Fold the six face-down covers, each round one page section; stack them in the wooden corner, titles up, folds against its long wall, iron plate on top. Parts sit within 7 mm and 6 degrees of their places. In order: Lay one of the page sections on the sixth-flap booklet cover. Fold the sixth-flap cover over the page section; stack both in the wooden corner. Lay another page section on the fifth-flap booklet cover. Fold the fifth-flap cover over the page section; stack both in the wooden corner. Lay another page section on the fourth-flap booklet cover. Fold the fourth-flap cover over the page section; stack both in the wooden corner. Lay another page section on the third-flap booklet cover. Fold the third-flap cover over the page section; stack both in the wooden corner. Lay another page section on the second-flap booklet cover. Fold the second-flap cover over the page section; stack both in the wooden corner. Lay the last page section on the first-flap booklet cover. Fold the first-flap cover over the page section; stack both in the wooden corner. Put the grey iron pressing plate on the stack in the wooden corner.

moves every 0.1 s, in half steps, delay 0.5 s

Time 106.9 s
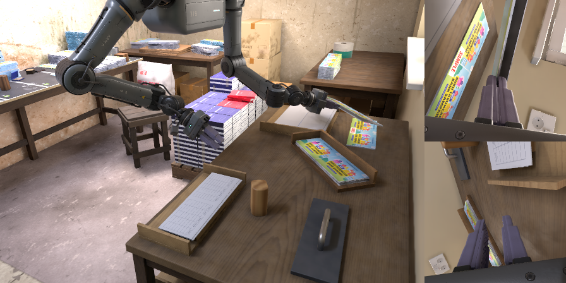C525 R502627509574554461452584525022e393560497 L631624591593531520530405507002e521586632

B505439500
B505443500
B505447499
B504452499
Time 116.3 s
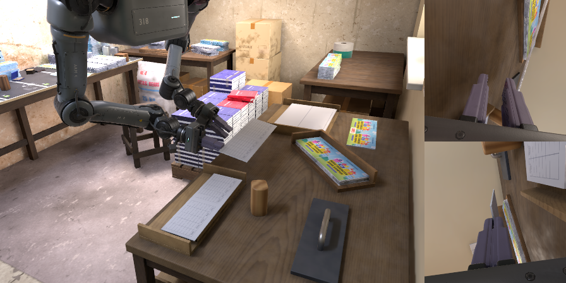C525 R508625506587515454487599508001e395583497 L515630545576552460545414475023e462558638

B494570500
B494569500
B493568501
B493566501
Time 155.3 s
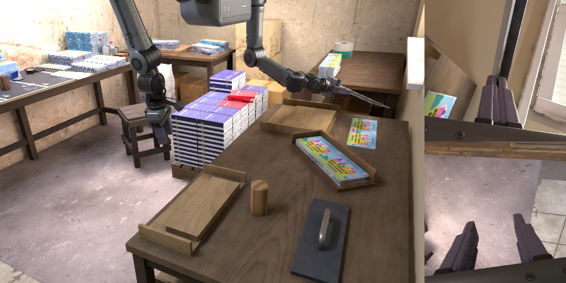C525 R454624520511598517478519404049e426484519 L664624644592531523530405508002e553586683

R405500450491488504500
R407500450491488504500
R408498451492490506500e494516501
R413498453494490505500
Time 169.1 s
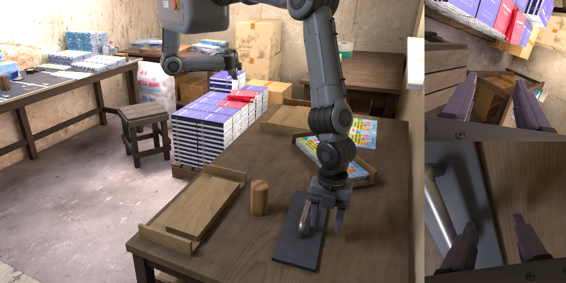C525 R570646424500600500591500458049e559510465 L533621733519561577515421559051e450586651

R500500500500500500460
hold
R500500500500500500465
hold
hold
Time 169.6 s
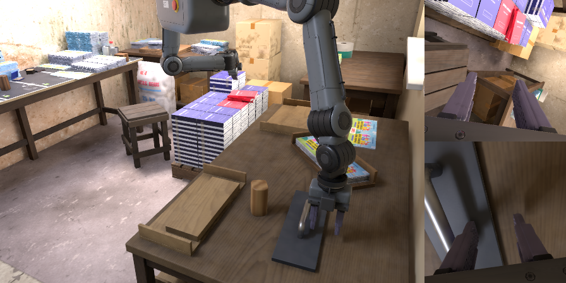C525 R570647424500600500591500458049e559512465 L533621733519561577515421559051e450586651

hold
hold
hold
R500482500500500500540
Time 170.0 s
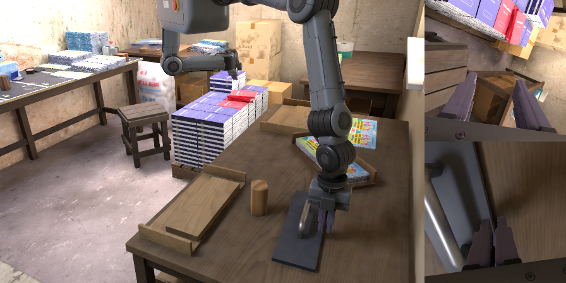C525 R570647424500600500591500458009e559512465 L533621733519561577515421559051e450586651

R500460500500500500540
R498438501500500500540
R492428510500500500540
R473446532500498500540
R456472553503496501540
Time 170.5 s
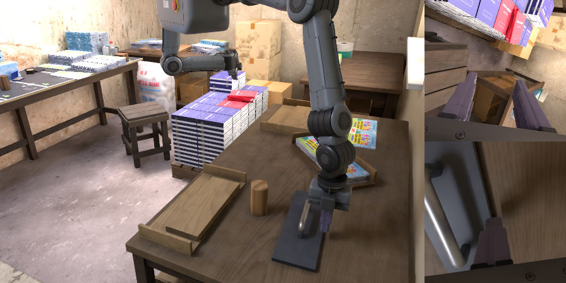C525 R570647424500600500591500458000e559512465 L533621733519561577515421559051e450586651

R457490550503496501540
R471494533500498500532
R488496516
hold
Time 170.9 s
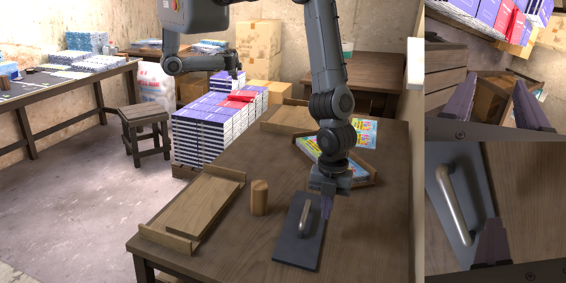C525 R569635425501600499591499458000e558498464 L533621733519561577515421559051e450586651

hold
hold
R498514501
R498528501
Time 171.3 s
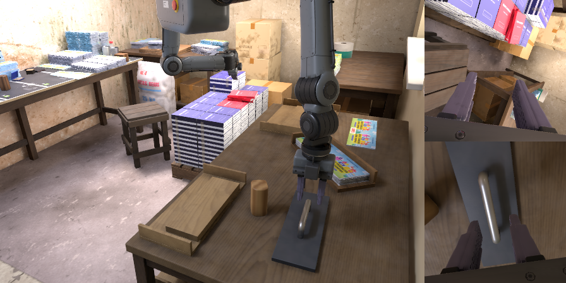C525 R560631435500600500592500460046e557490465 L533621733519561577515421559051e450586651

R498538501
R500544500
R500546500
R500542500
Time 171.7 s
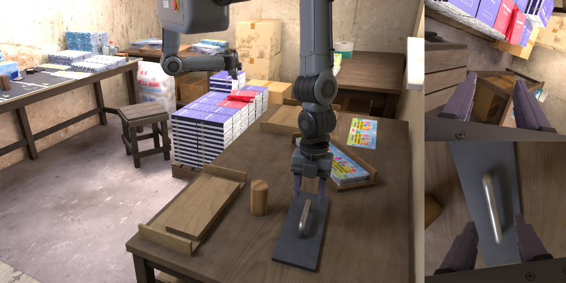C525 R560631435500600500592500460050e557490465 L533621733519561577515421559051e450586651

R500536500
R500528500
R499516498
R499504498
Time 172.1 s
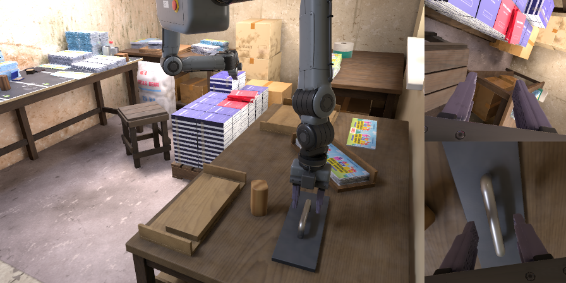C525 R560640436500600500592500460050e558498464 L533621733519561577515421559051e450586651

hold
R500500500500500500460
R500500500500500500460
R500500500500500500460
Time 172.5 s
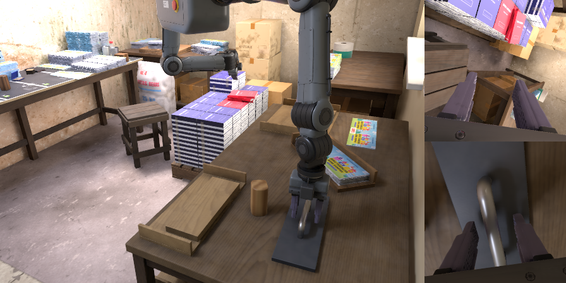C525 R560647436500600500592500460050e559506464 L533621733519561577515421559051e450586651

hold
R500500500500500500460
R500500500500500500472
hold
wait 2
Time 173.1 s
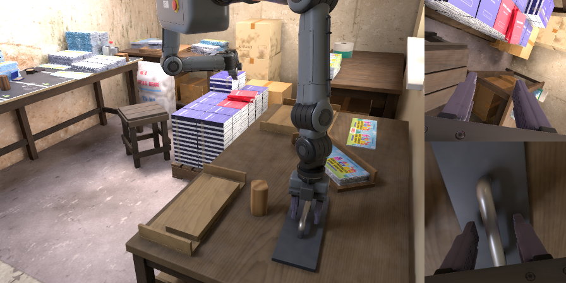C525 R560647435500600500592500460043e559507464 L533621733519561577515421559051e450586651

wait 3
R502486499
R502472499
R500450496
R501434493
R502418495e488422499
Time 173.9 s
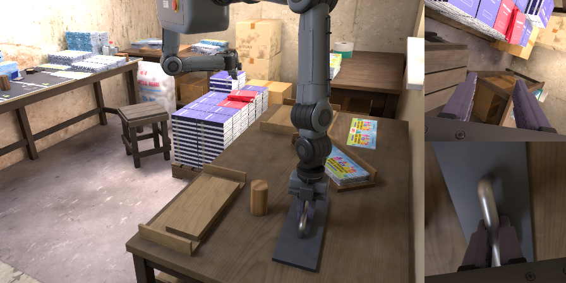C525 R560647435500600500592500460016e559507464 L533621733519561577515421559051e450586651

R504418500e487424501
R506424508500498500500e486430504
R512432523500494500500
R527450545500490500500
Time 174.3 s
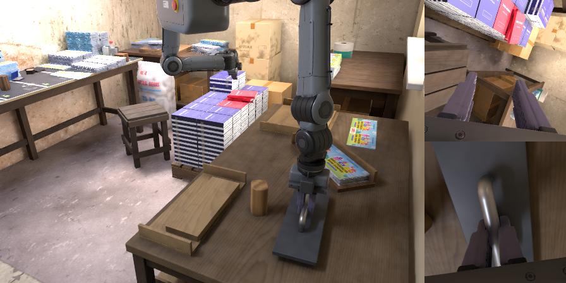C525 R560643436500600500592500460015e559502464 L533621734519561577515421559051e450586651

R538470564502486499500
R543486577502484499500
R542492580500484500500
R545496581502482499500
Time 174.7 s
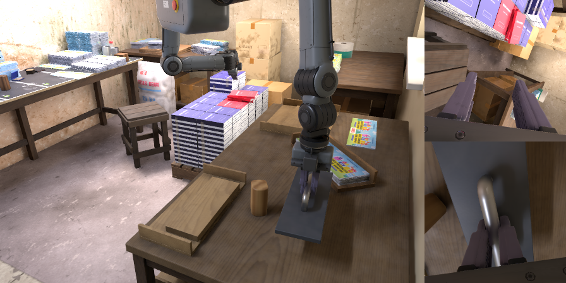C525 R560625437500600500592500462015e556486465 L533621733519561577515421559051e450586651

R545496581502482499500
R545498581502484499500
R543498581502484499500
R543496581502482499500e503524497
